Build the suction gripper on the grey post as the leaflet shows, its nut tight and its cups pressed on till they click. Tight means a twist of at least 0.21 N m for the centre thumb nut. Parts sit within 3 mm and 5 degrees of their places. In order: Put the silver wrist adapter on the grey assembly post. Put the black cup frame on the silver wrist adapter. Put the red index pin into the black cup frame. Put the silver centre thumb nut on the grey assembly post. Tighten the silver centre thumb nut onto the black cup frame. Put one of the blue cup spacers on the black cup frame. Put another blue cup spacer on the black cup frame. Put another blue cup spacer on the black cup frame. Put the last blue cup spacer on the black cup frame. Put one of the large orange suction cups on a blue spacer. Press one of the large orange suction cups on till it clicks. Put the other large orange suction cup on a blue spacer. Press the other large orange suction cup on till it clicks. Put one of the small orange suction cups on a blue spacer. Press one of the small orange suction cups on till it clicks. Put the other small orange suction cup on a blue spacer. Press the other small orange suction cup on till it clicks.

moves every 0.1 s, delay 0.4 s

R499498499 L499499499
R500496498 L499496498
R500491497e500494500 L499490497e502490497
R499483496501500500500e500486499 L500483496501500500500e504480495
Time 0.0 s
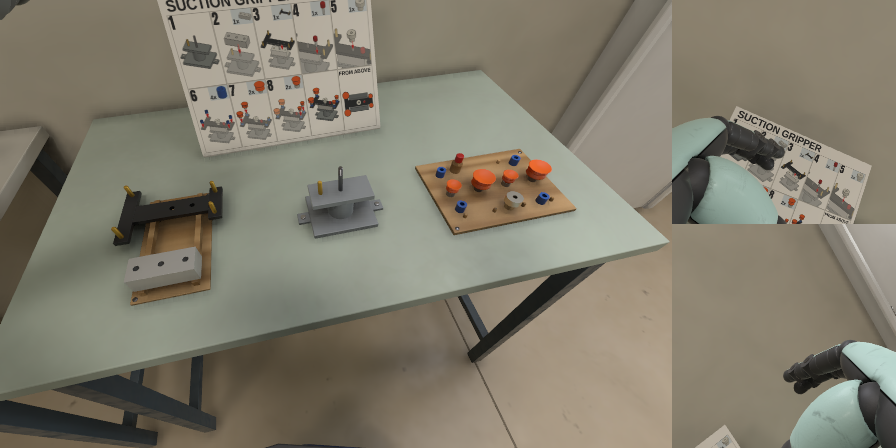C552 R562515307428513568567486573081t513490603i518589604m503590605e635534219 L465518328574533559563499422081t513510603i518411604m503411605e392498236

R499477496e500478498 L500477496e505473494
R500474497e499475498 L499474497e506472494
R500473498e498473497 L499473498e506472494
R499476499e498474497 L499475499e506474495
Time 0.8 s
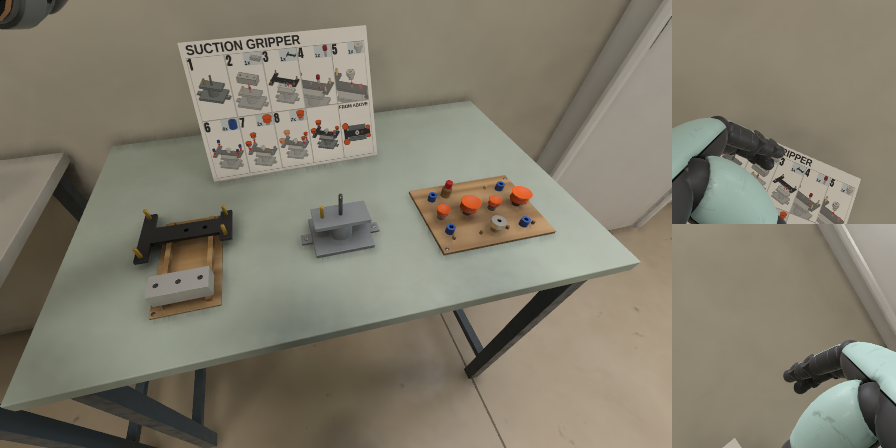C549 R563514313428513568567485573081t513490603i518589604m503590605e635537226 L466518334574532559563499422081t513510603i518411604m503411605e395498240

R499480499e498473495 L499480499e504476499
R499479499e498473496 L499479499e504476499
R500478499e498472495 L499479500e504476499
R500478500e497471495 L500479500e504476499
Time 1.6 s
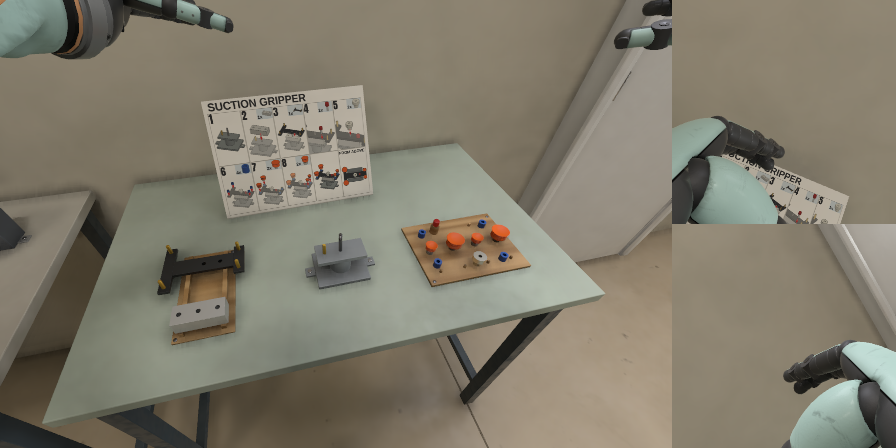C545 R563518323428513568567485573081t513490603i518589604m503590605e634535231 L466521344574532559563499422081t513510603i518411604m503411605e399498247

Re500497500 L499499499499500500500
R499499499
hold
hold
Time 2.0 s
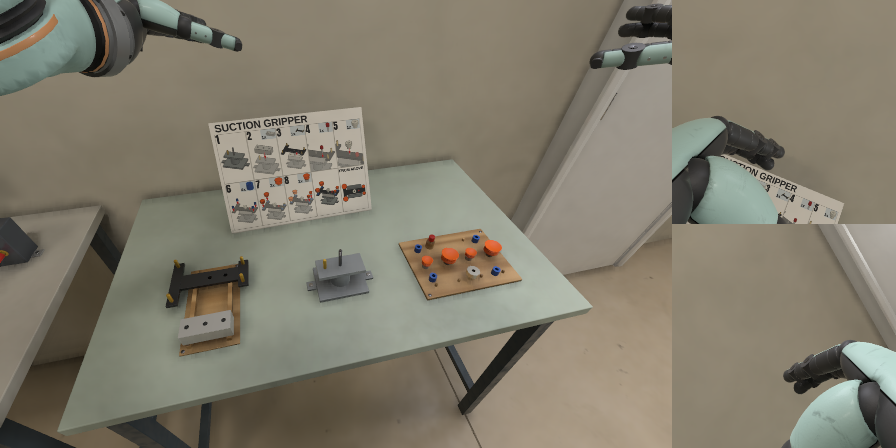C543 R563521327428513568567486573081t513490603i518589604m503590605e633531233 L466525348574532559563499422081t513510603i518411604m503411605e400497251

hold
L499497498 B502497507
B506491521
B512483538
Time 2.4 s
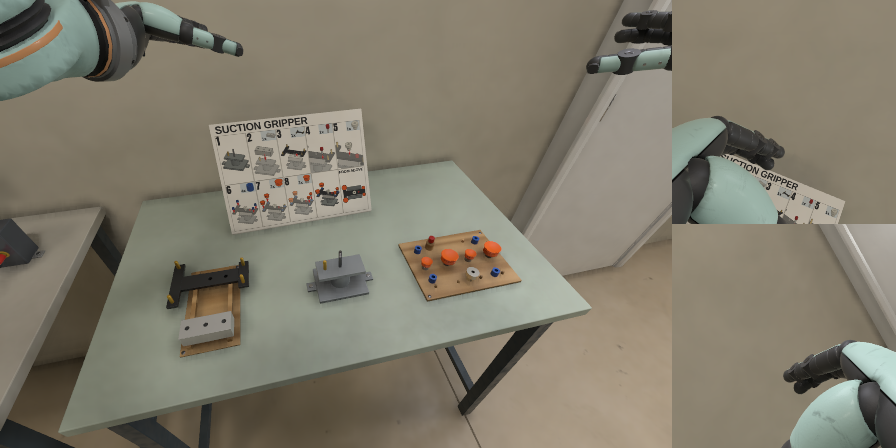C543 R563521327428513568567486573081t513490603i518589604m503590605e633531232 L466525348574533559563498422081t513510603i518411604m503411605e400497251

B516477551
B519474559
B519474560
B517476554
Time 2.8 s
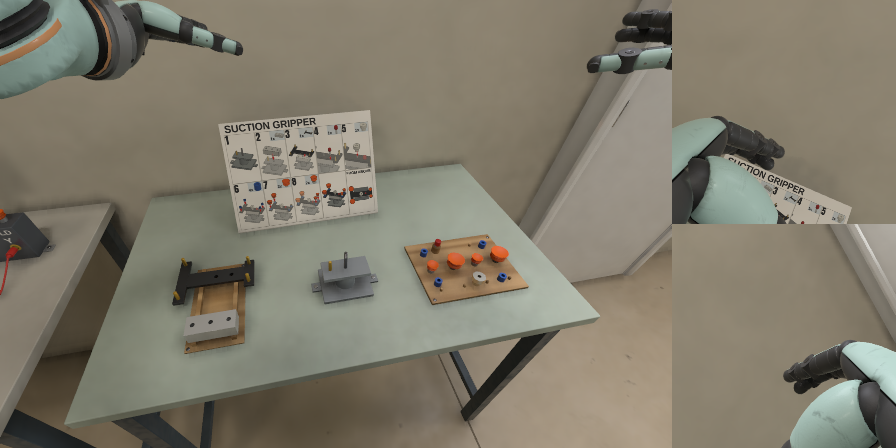C543 R563520327428513568567485573081t513490603i518589604m503590605e635531234 L466524348574532559563498422081t513510603i518411604m503411605e402497252

B513481541
B508489524
hold
hold
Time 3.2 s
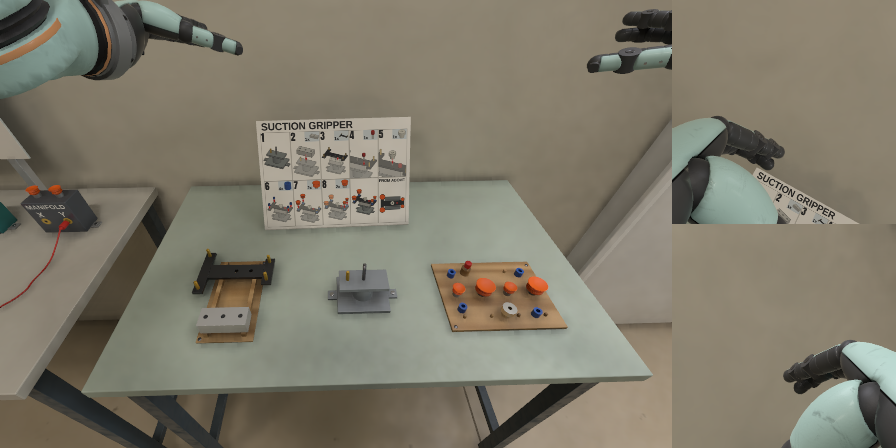C543 R563521327428513568567486573081t513490603i518589604m503590605e631531232 L466525348574533559563499422081t513510603i518411604m503411605e399497250

hold
hold
hold
hold
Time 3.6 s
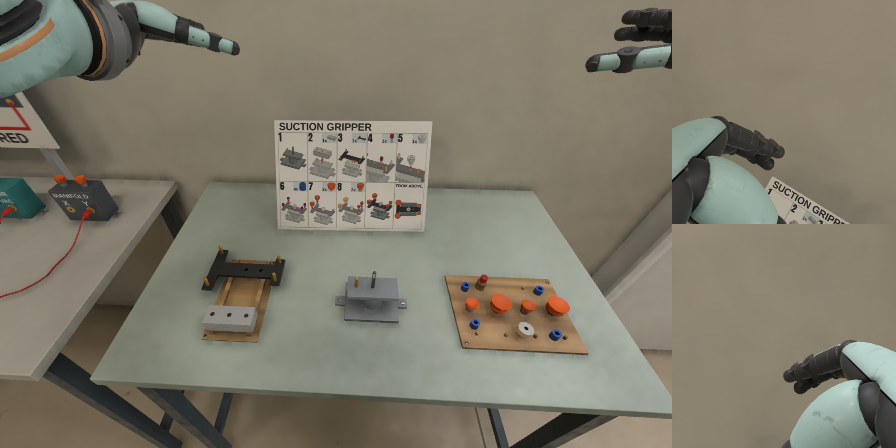C543 R562521327428513568567486573081t513490603i518589604m503590605e632531232 L466525347574533559563498422081t513510603i518411604m503411605e399498250

hold
hold
hold
hold
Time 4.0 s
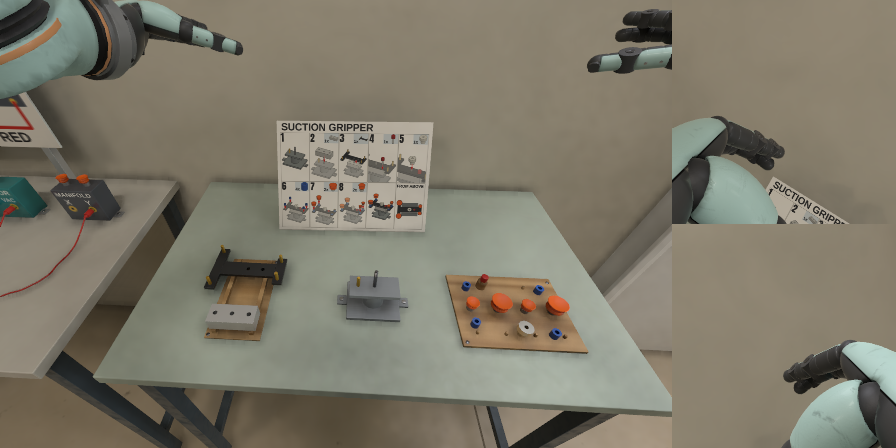C543 R563521327428513568567486573081t513490603i518589604m503590605e632531233 L466525348574533559563498422081t513510603i518411604m503411605e400497251

hold
R500500500499499502500
R499501500497498504500
R498501499496497507500
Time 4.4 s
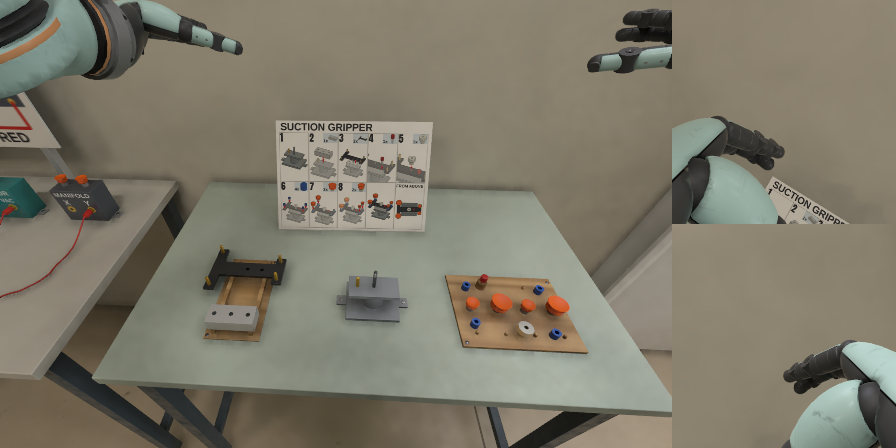C543 R563521327428513568567486573081t513490603i518589604m503590605e633531233 L466524348574533559563498422081t513510603i518411604m503411605e400497250

R496501498494496511500
R494501497492494515500
R493501497490493518500
R492500496488491521500
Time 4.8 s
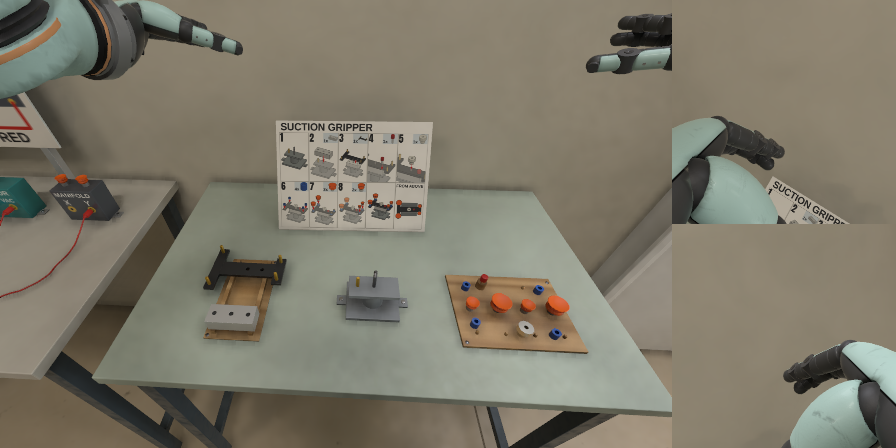C543 R563522327425511566565493575081t513490603i518589604m503590605e633532233 L466525348574533559563498422081t513510603i518411604m503411605e400497250

R490498495487490525500
R490495495486489529500
R490491494485488533500
R490486493484487536500
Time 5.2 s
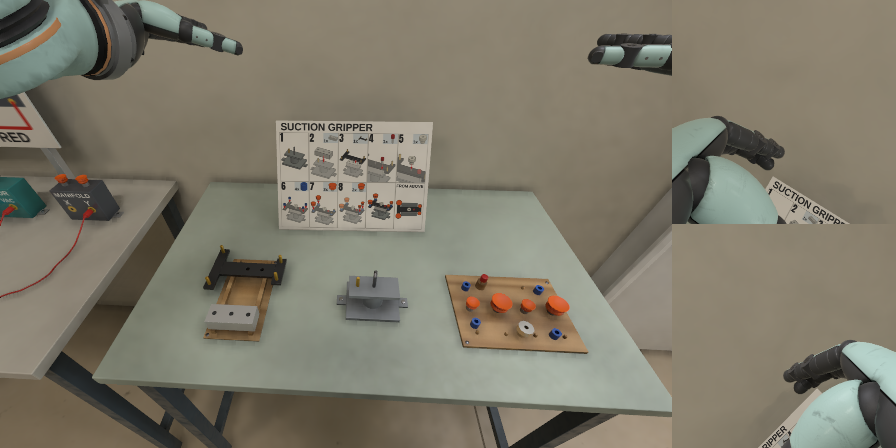C543 R560522326417499556555522581081t513490603i518589604m503590605e634535233 L466525348574533559563498422081t513510603i518411604m503411605e400497251

R492481493483486540500e503514507
R496475493483485543500e503515507
R500471494482485546500e502514508
R507468497481485549500e502516509
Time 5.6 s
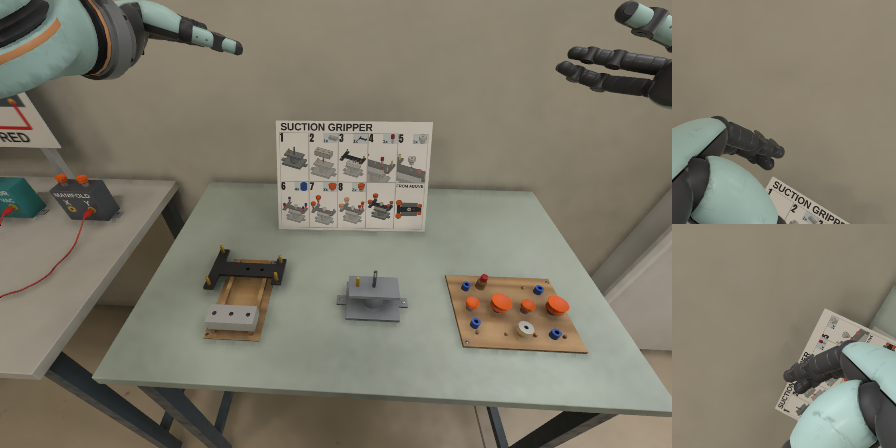C543 R555518324416469545519560578081t513490603i518589604m503590605e635539235 L466525348574533559563498422081t513510603i518411604m503411605e400497250

R514466500480484552500e502516509 L499499499
R521466505479485554500
R528470511478485555500
R534477515477485556500
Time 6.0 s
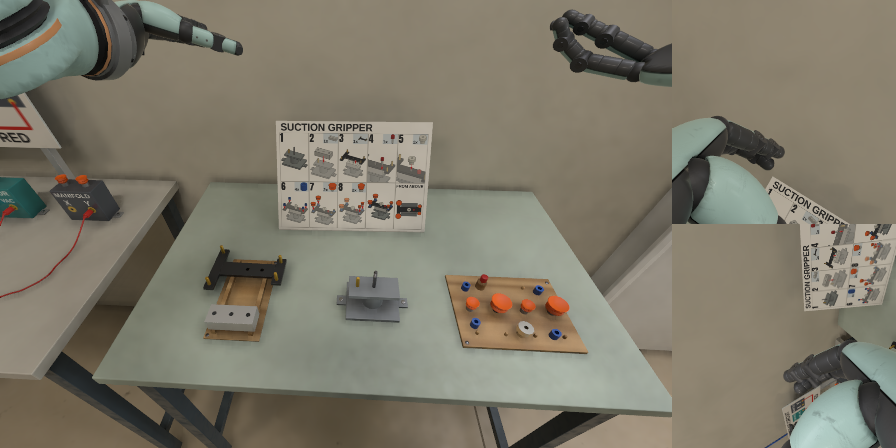C543 R557505322443430543455571555081t513490603i518589604m503590605e636545238 L466525348574533559563498422081t513510603i518411604m503411605e400497251

R538485521475486557500e500515515
R538495525474487556500e499515514
R536506529472487555500e497513516
R531516531471488554500e497514516
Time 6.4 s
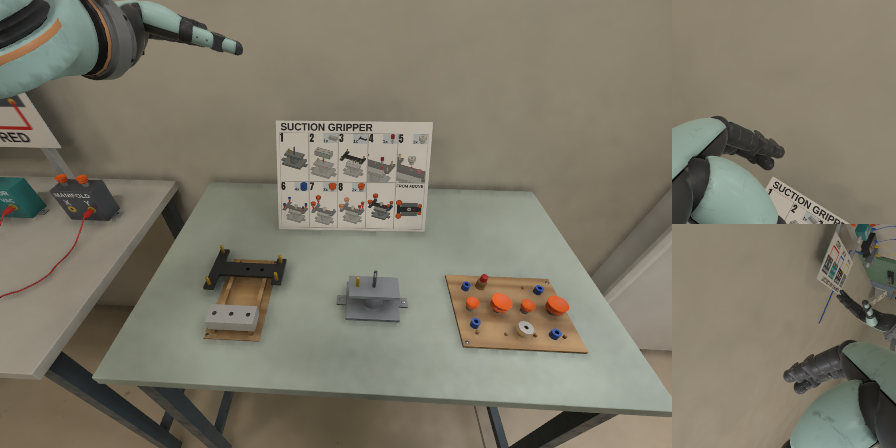C543 R571492328496423564404521519081t513490603i518589604m503590605e636551243 L466525348574533559563498422081t513510603i518411604m503411605e400497251

R523527532470488552500e496511516
R514535531468488549500e495510517
R506542527467489546500e495511516
R498549524465490543500e493512518
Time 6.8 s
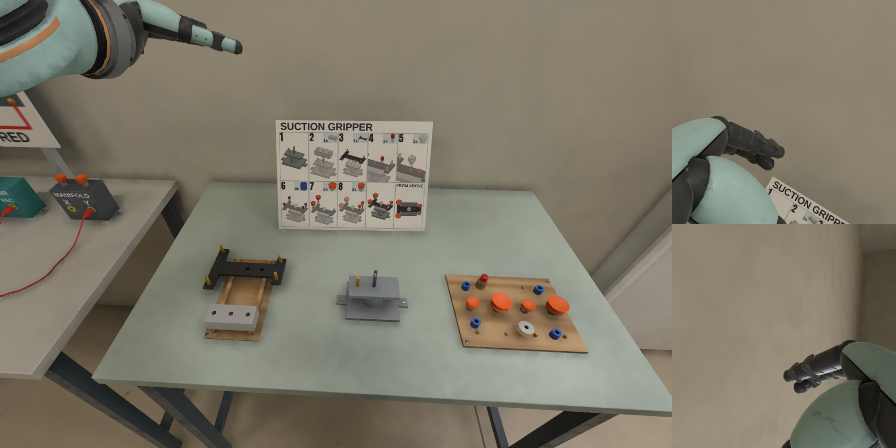C543 R588496342528471592416446508081t513490603i518589604m503590605e635557250 L466524348574533559563498422081t513510603i518411604m503411605e400497250

R494556520464491539500e493515516
R493565516463492534500e492521514
R494577511461493530500e489529514
R495587505460492525500e486539511
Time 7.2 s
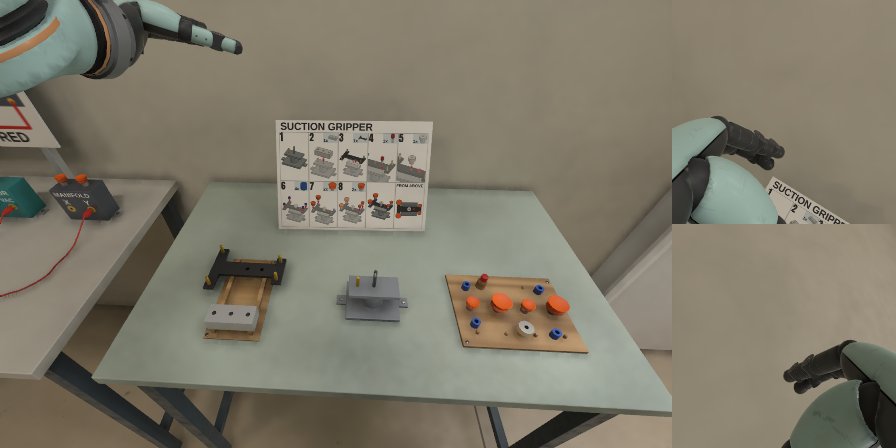C543 R591514354514528595460414531081t513490603i518589604m503590605e633561256 L466524348574533559563498422081t513510603i518411604m503411605e400497250

R496596496460490521500e483546506
R496601486462488519500e481550499
R494596477467487518500e479550492
R493585470473486517500e478546488
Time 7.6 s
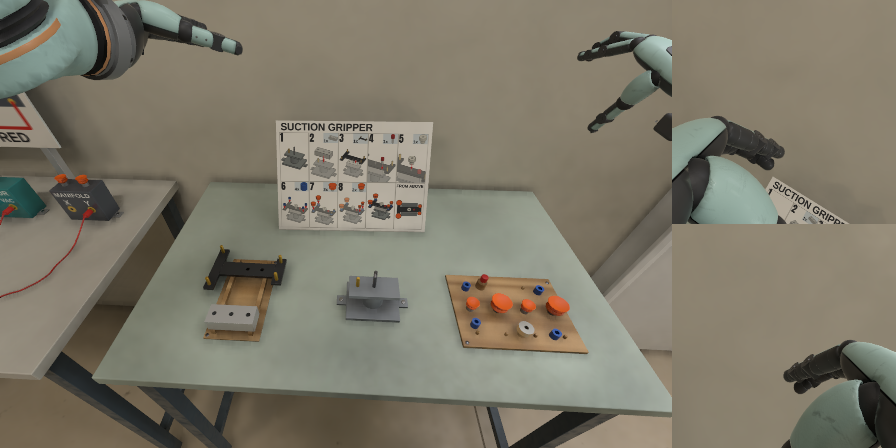C543 R588548360477574563494434575081t513490603i518589604m503590605e629571262 L466525348574533559563498422081t513510603i518411604m503411605e400497250

R491572467479486515500e478539486
R490559468484488514500e480533486
R491546471488490513500e482526487
R493534475492492511500e486519489
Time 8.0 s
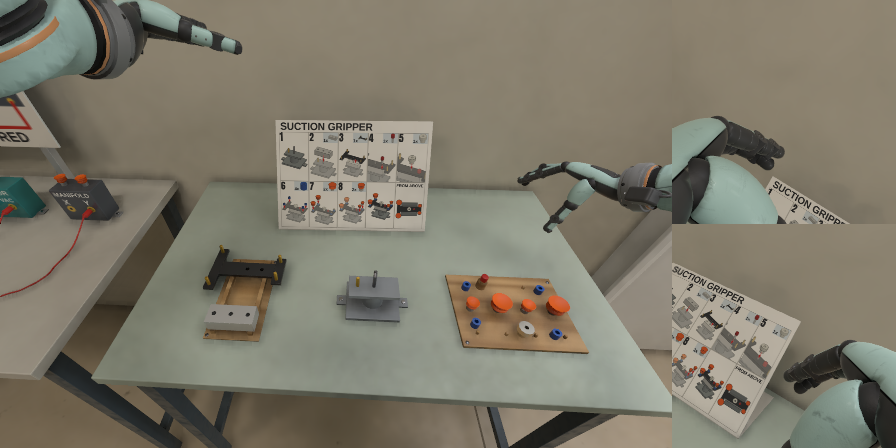C543 R584591351447584512489480597081t513490603i518589604m503590605e621593261 L466524347574533559563498422081t513510603i518411604m503411605e400497250

R494524481494494508500e489513492
R496514487496496505500e493508495
R498506493
hold
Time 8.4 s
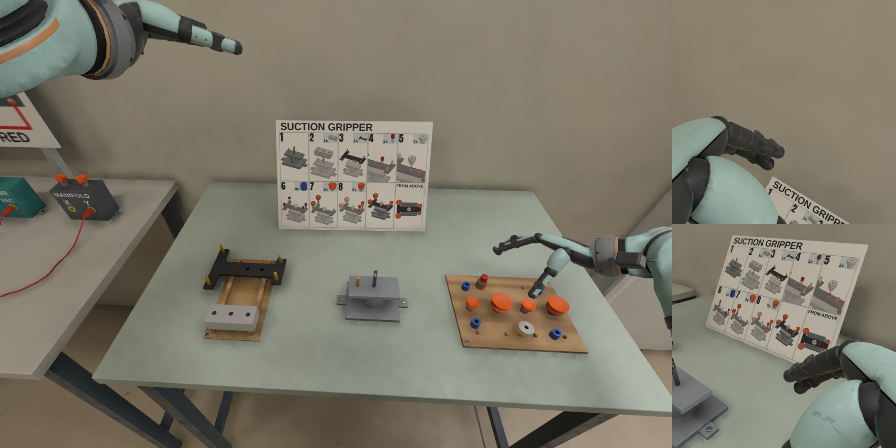C543 R580617336429568482473498596081t513490603i518589604m503590605e610611253 L466525348574533559563498422081t513510603i518411604m503411605e400497250

hold
R499498499500500500500
hold
hold
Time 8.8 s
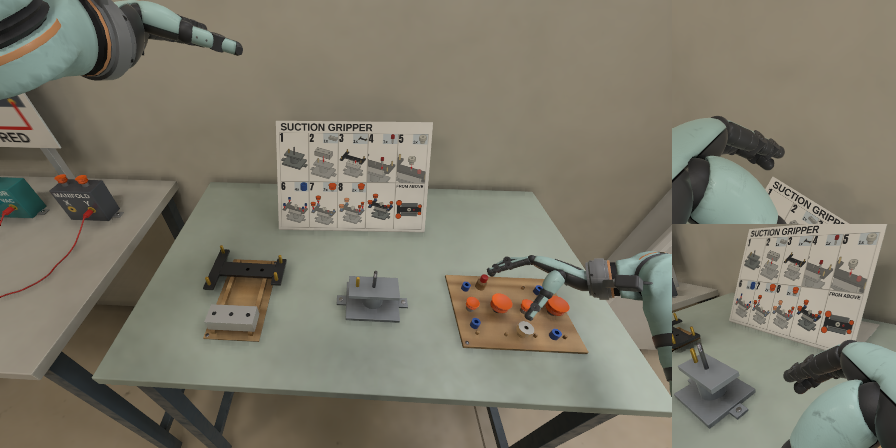C543 R579622332427564477470500595081t513490603i518589604m503590605e608613251 L466525348574533559563498422081t513510603i518411604m503411605e400497250

hold
R499497499
R499496499
hold
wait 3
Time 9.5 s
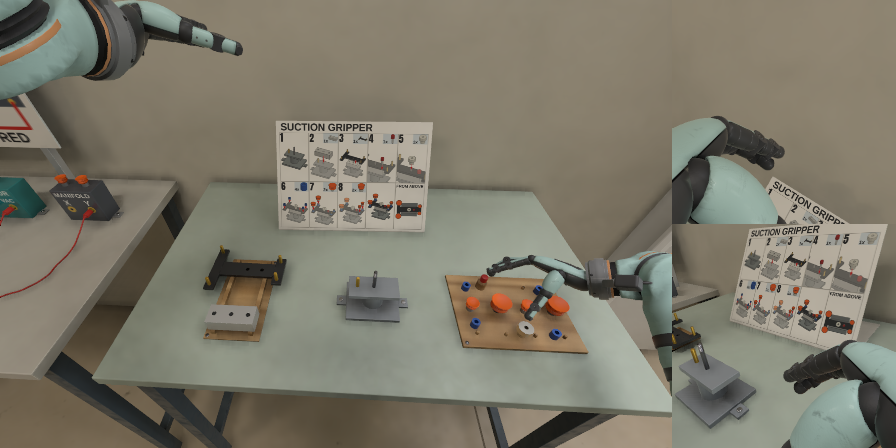C543 R579621332427564477470500595081t513490603i518589604m503590605e608613251 L466525348574533559563498422081t513510603i518411604m503411605e400497250

L498499498499500498500
L495500498497499494500
L491501498494498490500
L488502498491497486500
L485503497489496481500
L484504496487496476500e484513496
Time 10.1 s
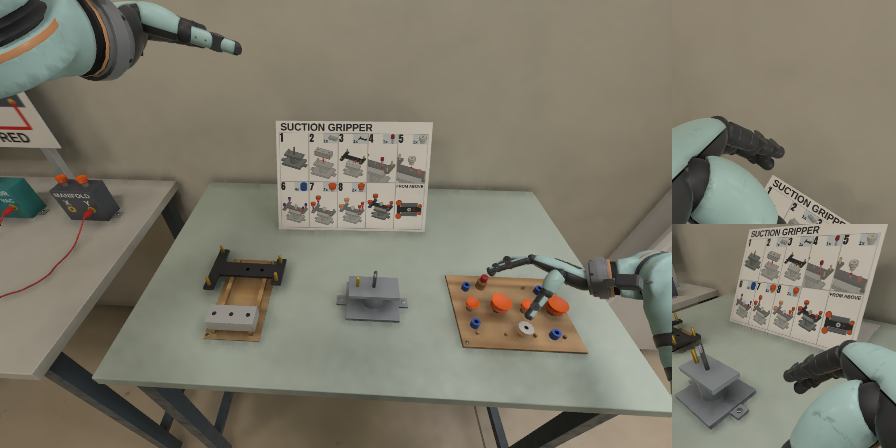C543 R579621332427564477470500595081t513490603i518589604m503590605e608613251 L466525348574532559563496422081t513510603i518411604m503411605e400497250

L483505495485496472500e482515494
L483504494484496467500e479518495
L483503494482496463500e477522495
L483502494480496459500e477525495
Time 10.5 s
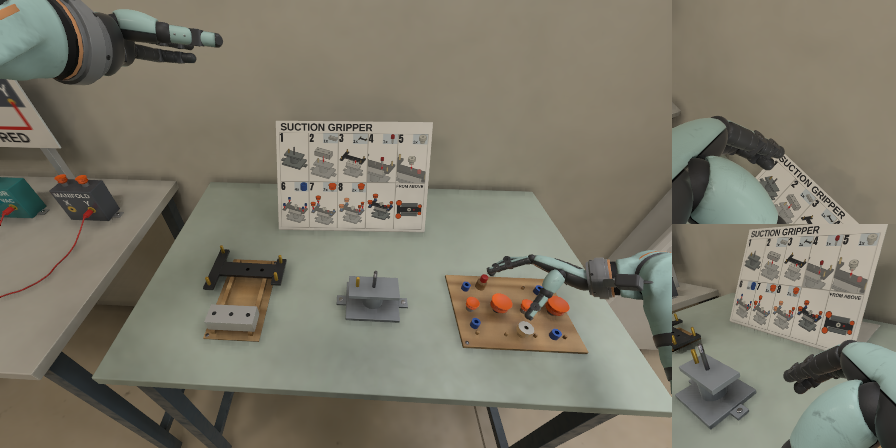C543 R579621332427564477470500595081t513490603i518589604m503590605e609613251 L460526347579518559561464430081t513510603i518411604m503411605e393502249

L483501494479496454500e477530495
L482499494479496450500e477533495
L481497495478496447500e477537495
L479496497477497444500
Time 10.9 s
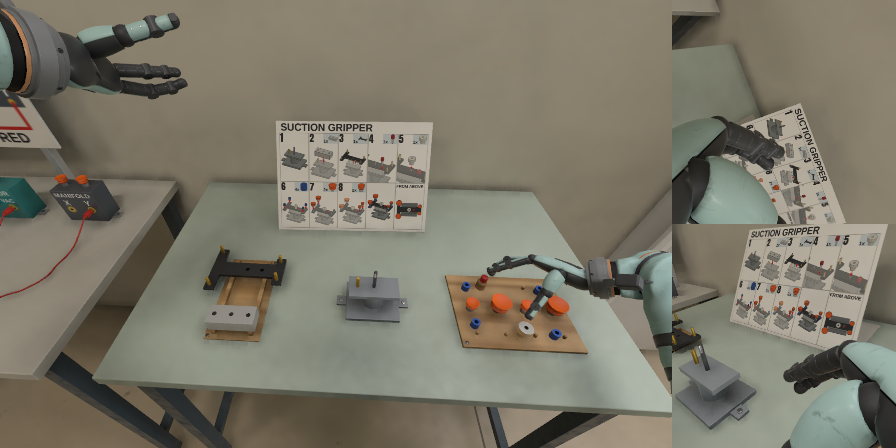C543 R579621332427564477470500595081t513490603i518589604m503590605e609613251 L453528345578494562537425446081t513510603i518411604m503410605e386509247

L477497499476497441500
L474499502474497439500
L472504504473498438500
L471510506472499437500
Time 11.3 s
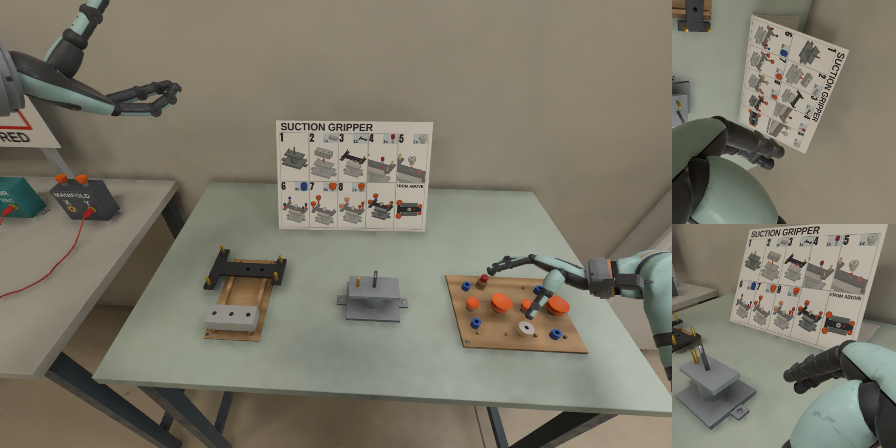C543 R579621332427564477470500595081t513490603i518589604m503590605e609613251 L443526344550459576459411479081t513510603i518411604m503410605e373528244

L472517509471500437500
L476525510469502438500
L483532510468504439500e504552504
L492538509467506441500e509552507
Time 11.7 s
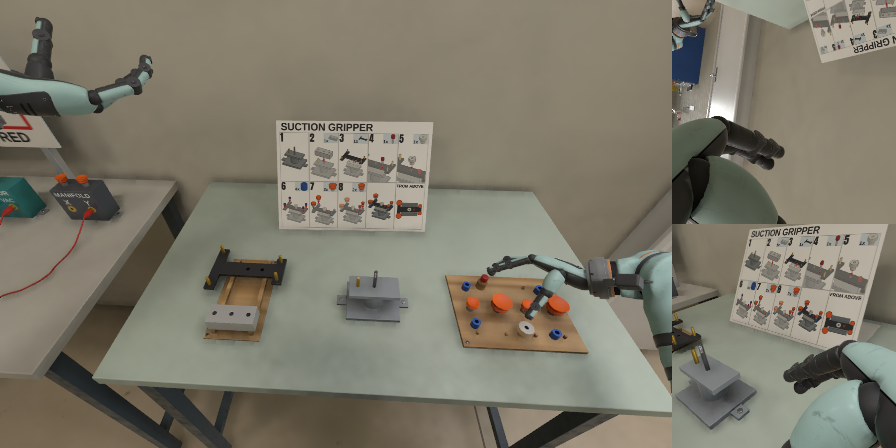C543 R579621332427564477470500595081t513490603i518589604m503590605e609613251 L431528346511463592405468499081t513510603i518411604m503410605e368544243

L502542508465509443500e513551508
L510545506464510446500e516548508
L510553508462507451500e520547507
L506567509457502458500e523546505
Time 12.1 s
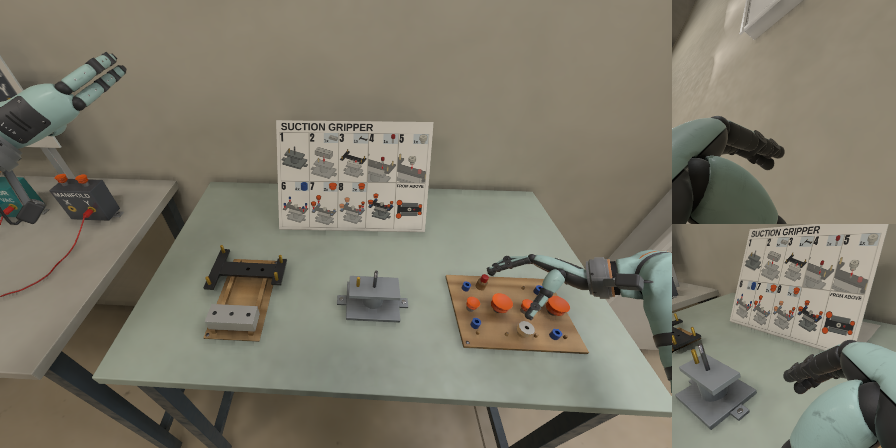C543 R579621332427564477470500595081t513490603i518589604m503590605e609613251 L421542351500508600419559495081t513510603i518411604m503410605e368567245

L509577503453502465500e526543503
L516576493455505472500e527539501
L517567486460507481500e525531500
L508559484467505491500e520523499
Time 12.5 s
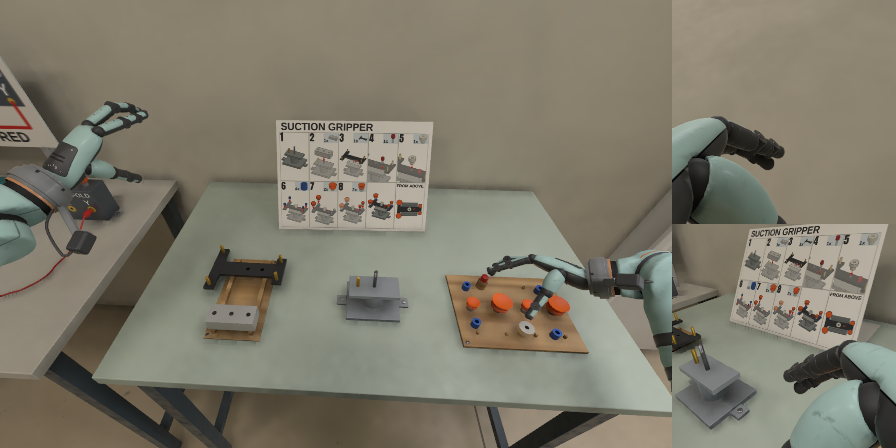C543 R579621332427564477470500595081t513490603i518589604m503590605e609613251 L425566355534548581481588456081t513510603i518411604m503410605e375590248

L498553483473503499500e514516497
L493546482477503502500e511512497
L492539482480503502500e510509497
L494532483483503502500e508507498
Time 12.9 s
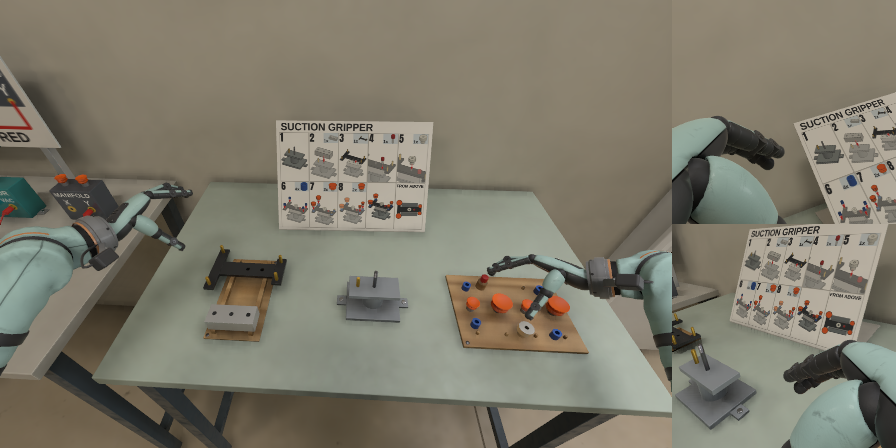C543 R579621332427564477470500595081t513490603i518589604m503590605e609613251 L432603350562571534503541409081t513510603i518411604m503410605e389609248

L497524485487502502500e506506499
L498518488490502502500e505505499
L498512491493502501500e503503500
L499506494496501501500e502501500
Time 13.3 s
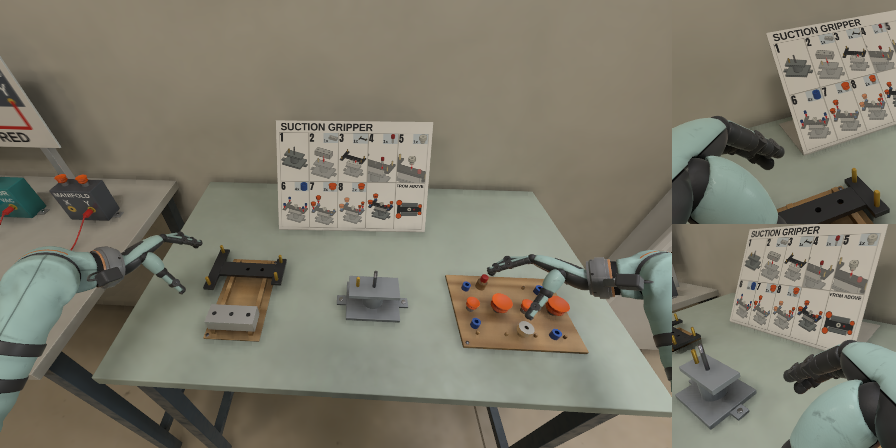C543 R579621332427564477470500595081t513490603i518589604m503590605e609613251 L430620342562578511499514401081t513510603i518411604m503410605e393614246

hold
hold
hold
hold
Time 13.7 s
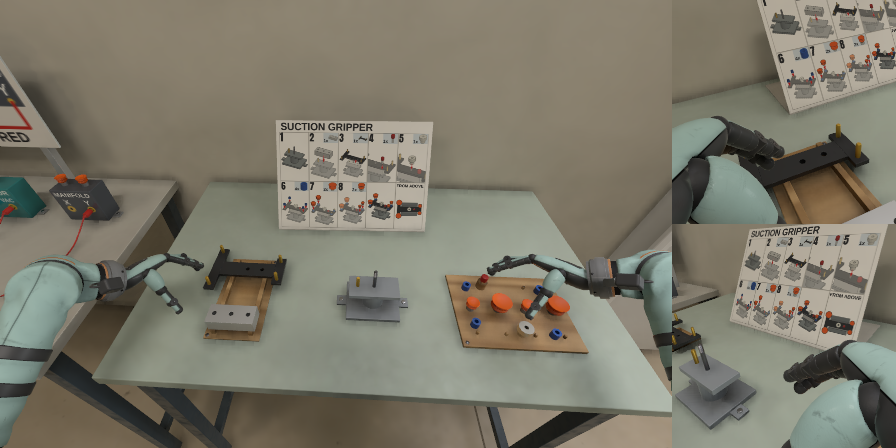C543 R579621332427564477470500595081t513490603i518589604m503590605e609613251 L429628337561579498496500400081t513510603i518411604m503410605e395616245

hold
L500498499
L500497498
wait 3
L505506499t500495501i500505501m500506500
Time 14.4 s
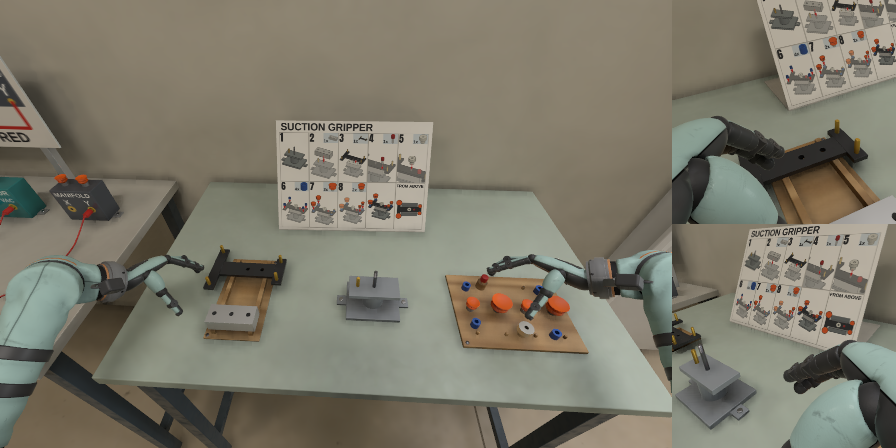C543 R579621332427564477470500595081t513490603i518589604m503590605e609613251 L429628337561579498496500400081t513510603i518411604m503410605e395616245

L511514498t500489501i500511501m500511500
L516520497i500512501m500512500
L519524497500501500500i500506500m500502500
L520525497t500494500i500502500m500501500
L519525497t500498500i500501500m500502500e521513496
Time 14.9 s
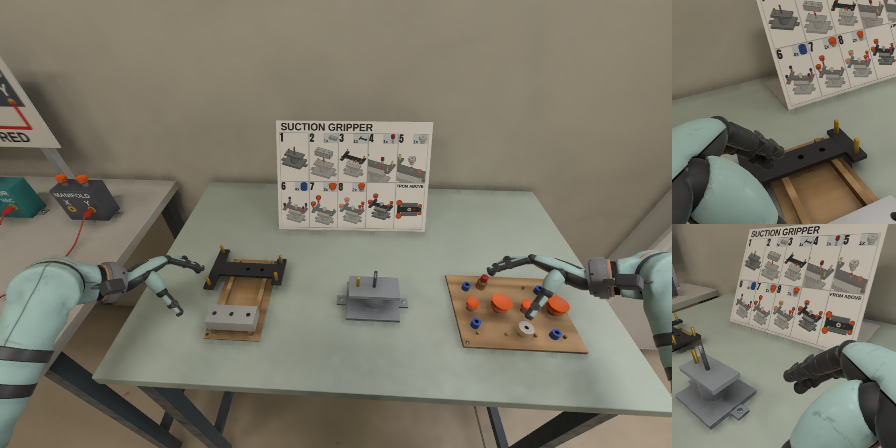C543 R579621332427564477470500595081t513490603i518589604m503590605e609613251 L431630337561579498496500400081t513508604i518414605m503413605e397618245

L516524498t500497500i500503500m500505500
L513522498t500498500m500505500
L509517498t500495500m500501500
L506512499t500488500i500506500m500502500
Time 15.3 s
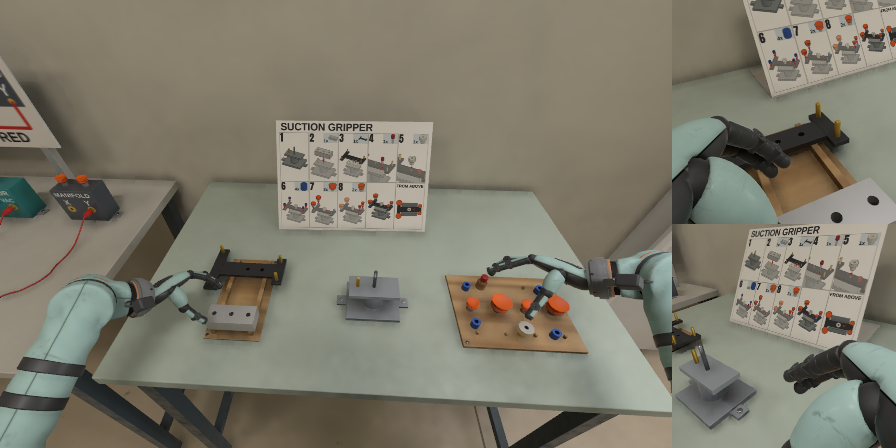C543 R579621332427564477470500595081t513490603i518589604m503590605e609613251 L439641336561579497495500400064t513498604i518423605m503420605e405623243

L503506499t499500500i500501500
Lt500503500
hold
L499498499t500497500i500503500m500503500
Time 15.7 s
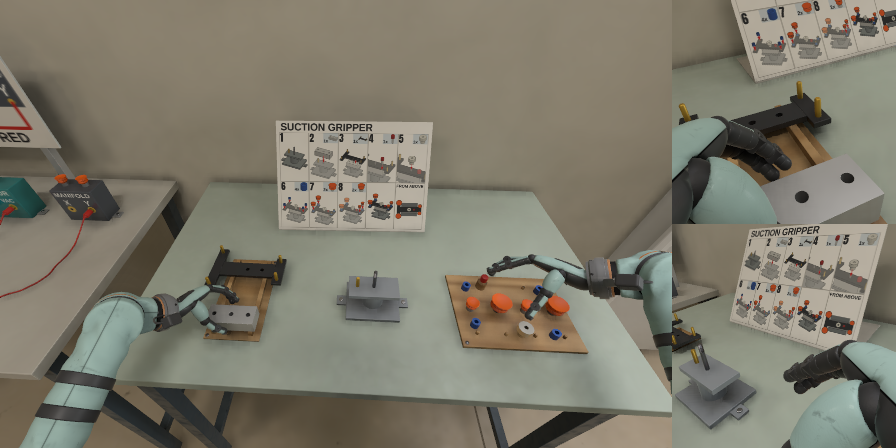C543 R579621332427564477470500595081t513490603i518589604m503590605e609613251 L444649336561579497495500400058t513496604i518425605m504424605e409625242

Li500504500m500505500
Li500504500m500505500
Lt500496500i500505500m500505500
Lt500496500i500505500m500505500
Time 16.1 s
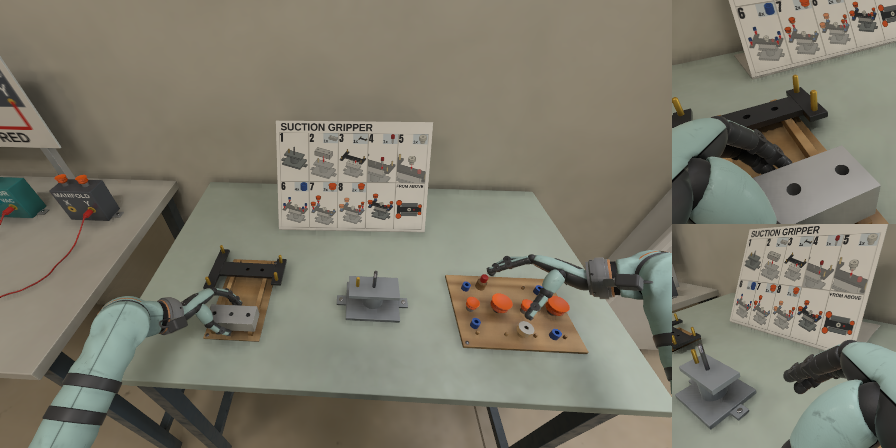C543 R579621332427564477470500595081t513490603i518589604m503590605e609613251 L445651336561579497495500400056t513495605i518427605m504426605e410626241

Lt500496500i500505500m500505500
Lt500496500i500505500m500505500
Lt500496500i500500499m500505500
Lt500498500i500502500m500501500
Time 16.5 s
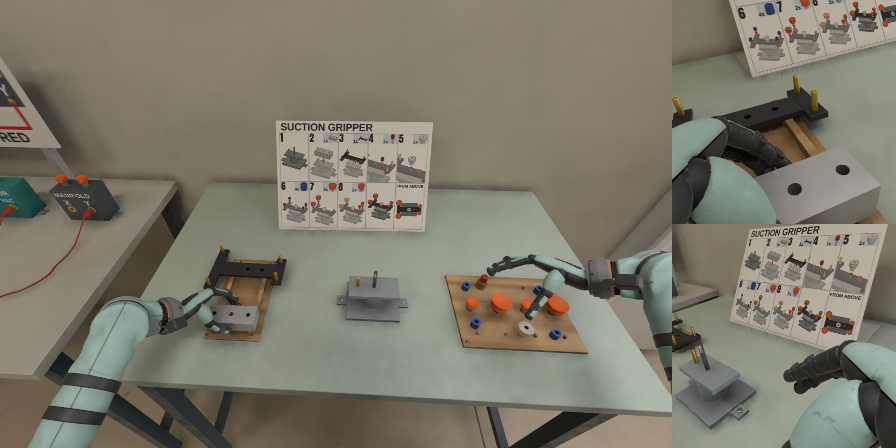C543 R579621332427564477470500595081t513490603i518589604m503590605e609613251 L445651336561579497495500400046t513490605i518431606m504431605e410626241

Lt501491499i500506499m500502499
Lt501485497i500511498m500504498
Lt501484497i500511498m500506498
Lt501483497i500512498m500507499
Lm500507499
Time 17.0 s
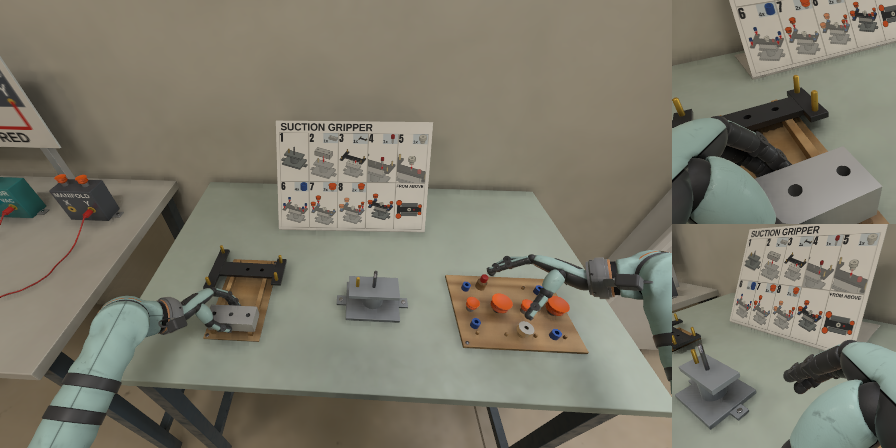C543 R579621332427564477470500595081t513490603i518589604m503590605e609613251 L445651336561579497495500400039t513487605i518435605m504435606e410626241

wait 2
L500489499
L503478500
L516470502e500499511
L529467505e507501517
L539466507e512501522
R501499499 L544469507e516501525
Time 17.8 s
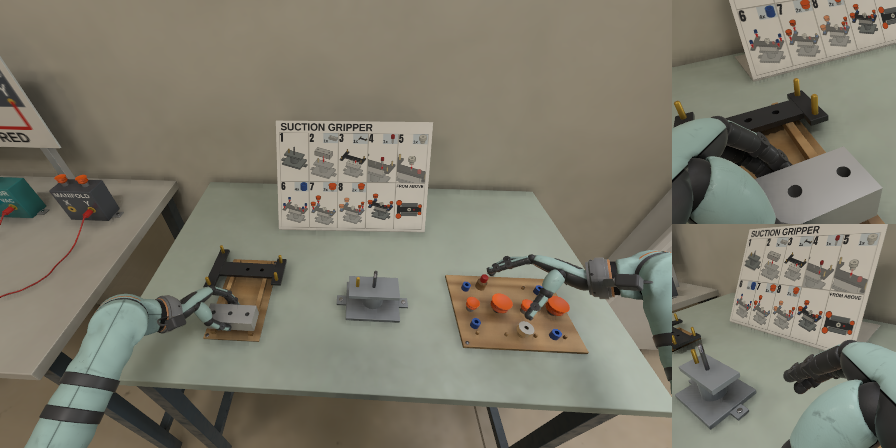C543 R579621332427564477470500595081t513490603i518589604m503590605e609613251 L445648336561579497495500400037t512486605i518436605m504436605e410626241

L546473507e520501527
L548477508e524501527
L549480508e528500527
L550484508t503483496i499511498e531499525
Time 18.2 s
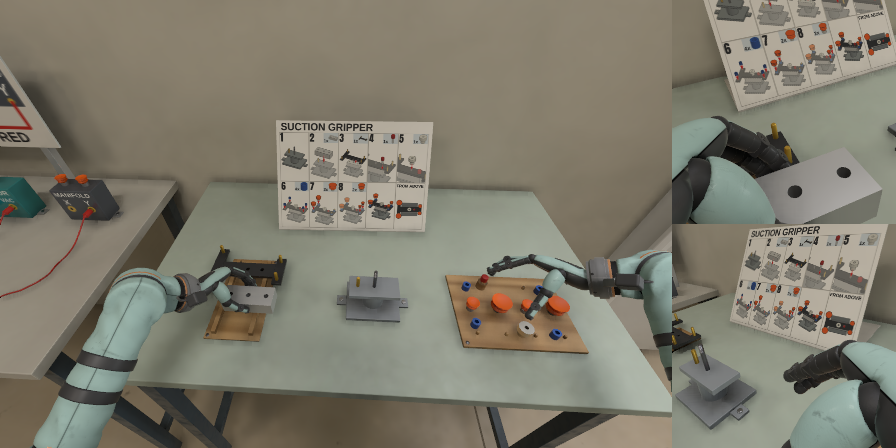C543 R579621332427564477470500595081t513490603i518589604m503590605e609613251 L461634339561580497495500400037t512486605i518437605m504436605e414626251

L550487508e531497524
L551489508e523492527
L551491508500501500500e516487530
L550493509e511483533
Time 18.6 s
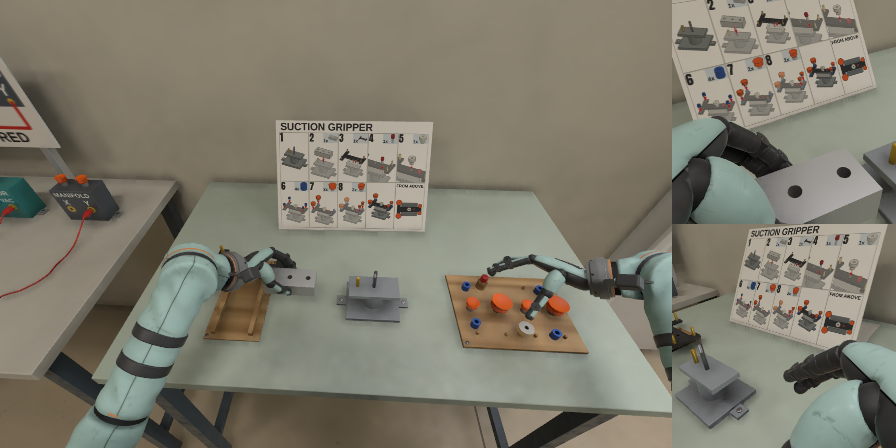C543 R579621332427564477470500595081t513490603i518589604m503590605e609613251 L483626343561579497495500400037t512486605i518437605m504436605e426626262

L549494509e512481532
L544496507501500499500e513482528
L529502504e509488517
L514507502e502493509
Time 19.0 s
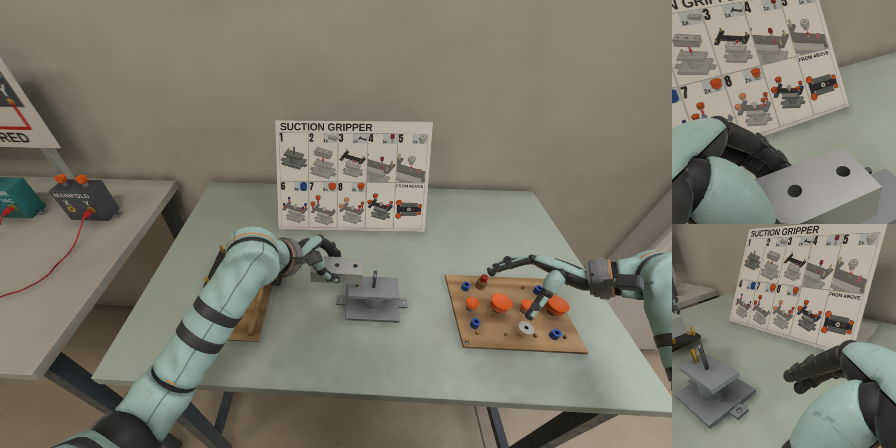C543 R579621332427564477470500595081t513490603i518589604m503590605e608613251 L503623347560580496494499400037t513486604i517436605m503436605e432623272

L504505500e499496504
hold
hold
hold
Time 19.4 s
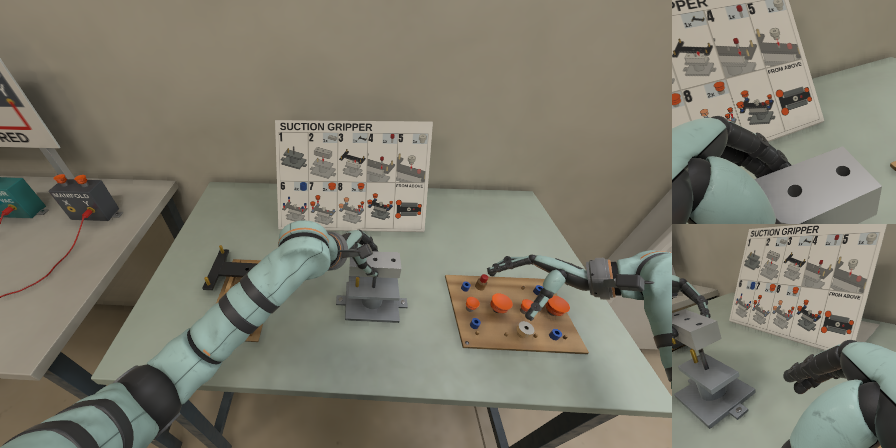C543 R579621332427564477470500595081t513490603i518589604m503590605e608613250 L520625350560580497494500400037t513486604i517436605m503436605e437615284

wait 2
L498498499
hold
L498497499
hold
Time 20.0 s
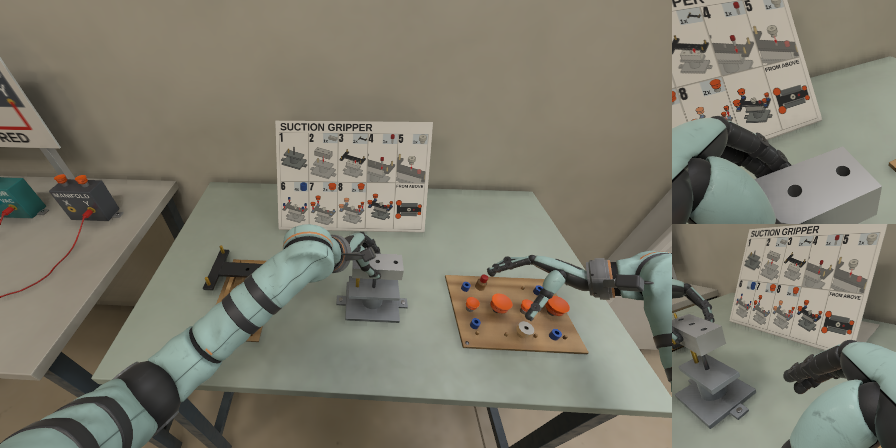C543 R579621332427564477470500595081t513490603i518589604m503590605e608613250 L520625351561579497494500400037t513486604i517436605m503436605e437615284

hold
hold
L499499500
L499500500
L498500499500500501500
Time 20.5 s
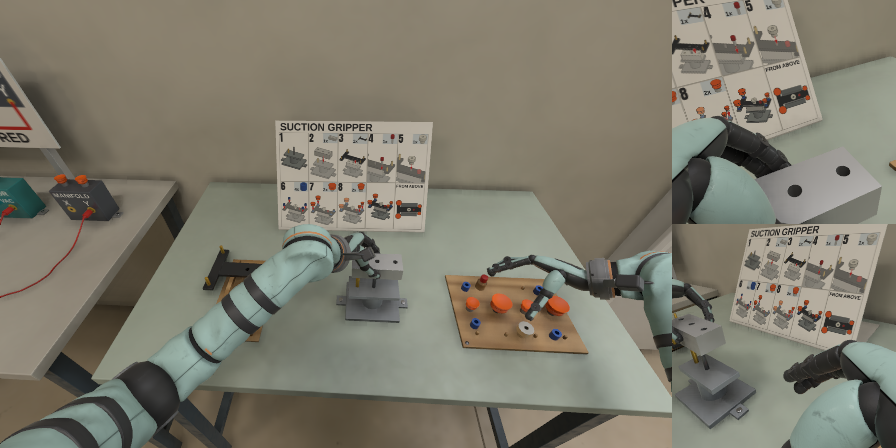C543 R579621332427564477470500595081t513490603i518589604m503590605e608613251 L520625351561579497494500400037t513486604i517436605m503436605e437615284

L498501499
L499502499
L499503499
L499505499
L499509499
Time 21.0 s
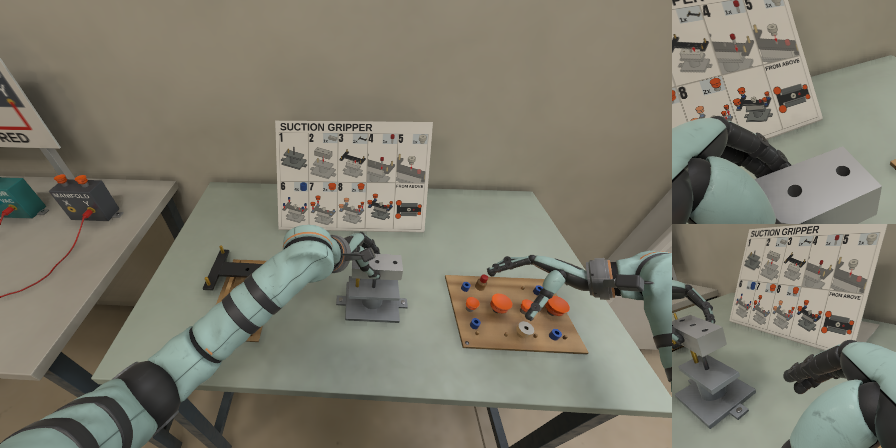C543 R579621332427564477470500595081t513490603i518589604m503590605e608613250 L520626351560580497494500400037t513486604i517436605m503436605e437615284

L498511499
L498512499
L498513499
L499512498
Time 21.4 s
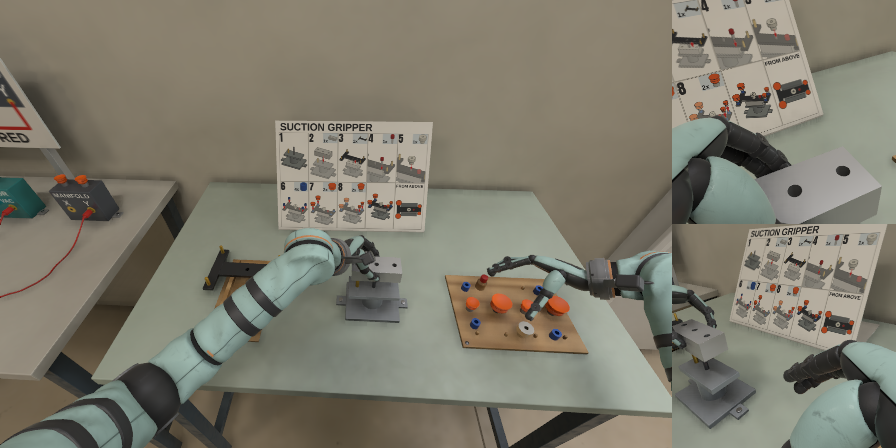C543 R579621332427564477470500595081t513490603i518589604m503590605e608613251 L520629351560580497494500400037t513486604i517436605m503436605e437616283

L499511498
L499510499
L498506499
L498500499
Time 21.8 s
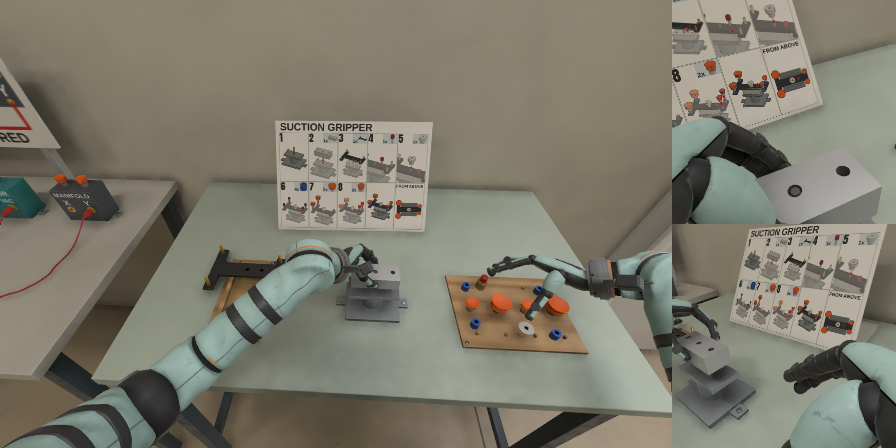C543 R579621332427564477470500595081t513490603i518589604m503590605e608613250 L520636351560580496494500400037t513486604i517436605m503436605e437617281

hold
hold
Lt500491499i500506499m500503499
L499498499t500499500i500500501m500501500
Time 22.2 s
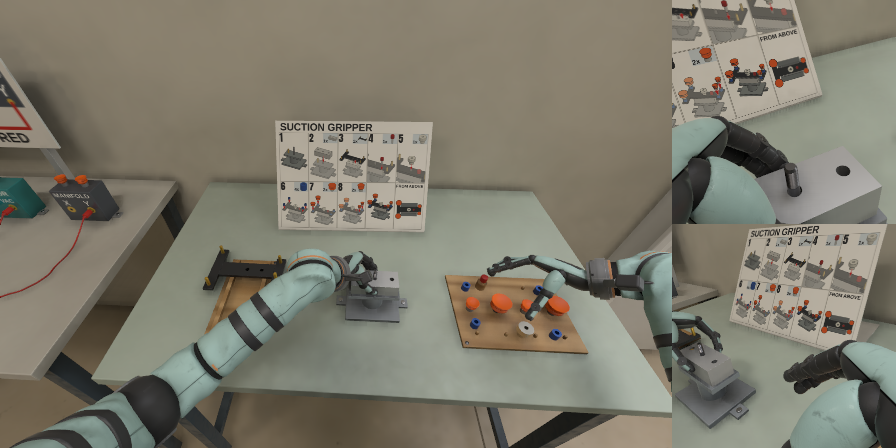C543 R579621332427564477470500595081t513490603i518589604m503590605e608613251 L520640351560580497494500400037t513486604i518436605m503436605e437618280

Lt500501500i500499500m500499500
Lt500501500i500498500m500498500
Lt500502500i500498500m500497500
Lt500502500i500497500m500497500
Lt500507500i500493500m500493500
Lt500506500
Lm500496500
L499497499
L498489499
L494482500t500502500i500498500m500498500
